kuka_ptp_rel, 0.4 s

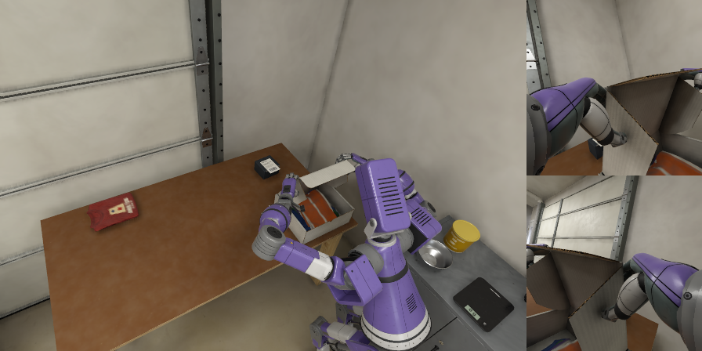R joints 36 62 11 107 114 -42 -19, 526 -284 297, 40 66 -63, 71 21 67, 55, tips 15 12 125, 21 82 126, 4 82 126, -12 83 122. L joints 149 44 -134 114 120 23 7, 554 1 297, 27 -73 -63, -66 34 -67, 55, tips 15 -12 124, 21 -82 126, 4 -82 126, -13 -82 121. Torso joints 407. Base. Camera -146 821 1390, 54 -46 -70, -59 -80 8

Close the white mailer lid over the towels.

R: PTP_REL {A1 -7.48, A2 -5.99, A3 7.33, A4 3.72, A5 0.04, A6 -0.25, A7 -7.63}
R: GRIP(54.8)
R: SET_thumb({thumb_x 0.0, thumb_y -1.1, thumb_z 0.0})
L: PTP_REL {A1 -5.47, A2 3.87, A3 3.11, A4 4.36, A5 2.03, A6 3.96, A7 -12.16}
L: GRIP(54.6)
L: SET_index({index_x 0.0, index_y 1.2, index_z -1.4})
